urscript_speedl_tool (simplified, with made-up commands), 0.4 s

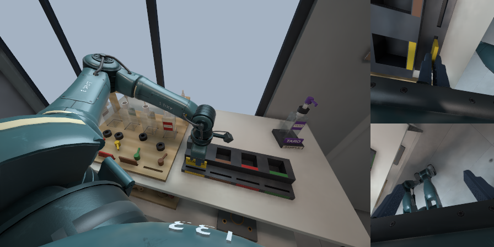R 468 185 -69, 0 100 0, 51 0 -86, 110. L 51 461 321, -1 100 0, -27 0 -96, 5. Base. Head 39 40. Camera 1335, 0 65 76, 100 0 0

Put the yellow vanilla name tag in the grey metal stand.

right: speedl(in_tool([0.000, 0.000, 0.000, 0.00, 0.00, 0.00]), a=5)
right: rq_move(0)
left: speedl(in_tool([0.000, 0.000, 0.010, 0.00, 0.00, 0.02]), a=5)
left: rq_move(254)
set_base([0.000, 0.000, 0.000])
set_head([0.00, 0.00])
